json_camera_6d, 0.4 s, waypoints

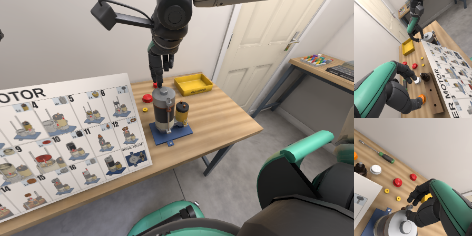R -59 -117 374, -5 67 74, -29 -72 63, 16, tips 15 32 124, 24 62 126, 6 63 125, -10 40 63, -22 39 58. L -369 -133 204, -6 66 75, -83 38 -40, 41, tips 15 -19 124, 24 -75 126, 6 -75 126, -10 -40 66, -21 -39 59. Base. Camera 421, 5 -66 -75
{"right": {"position": [-0.059, -0.117, 0.374], "rotation": [-0.955, 0.186, -0.231, -0.292, -0.720, 0.629], "gripper": 0.016, "thumb": [0.015, 0.032, 0.124], "index": [0.024, 0.062, 0.126], "middle": [0.006, 0.063, 0.125], "ring": [-0.010, 0.040, 0.063], "little": [-0.022, 0.039, 0.058]}, "left": {"position": [-0.369, -0.133, 0.204], "rotation": [0.549, 0.650, -0.526, -0.834, 0.381, -0.400], "gripper": 0.041, "thumb": [0.015, -0.019, 0.124], "index": [0.024, -0.075, 0.126], "middle": [0.006, -0.075, 0.126], "ring": [-0.010, -0.040, 0.066], "little": [-0.021, -0.039, 0.059]}, "base": [0.000, 0.000, 0.000]}

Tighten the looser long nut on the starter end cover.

{"right": {"position": [-0.058, -0.115, 0.376], "rotation": [-0.594, 0.576, -0.561, -0.802, -0.475, 0.362], "gripper": 0.015, "thumb": [0.015, 0.032, 0.124], "index": [0.024, 0.062, 0.126], "middle": [0.006, 0.062, 0.125], "ring": [-0.010, 0.040, 0.066], "little": [-0.021, 0.040, 0.060]}, "left": {"position": [-0.369, -0.133, 0.204], "rotation": [0.549, 0.650, -0.525, -0.834, 0.380, -0.401], "gripper": 0.041, "thumb": [0.015, -0.019, 0.124], "index": [0.024, -0.075, 0.126], "middle": [0.006, -0.075, 0.125], "ring": [-0.010, -0.041, 0.066], "little": [-0.022, -0.039, 0.059]}, "base": [0.000, 0.000, 0.000]}
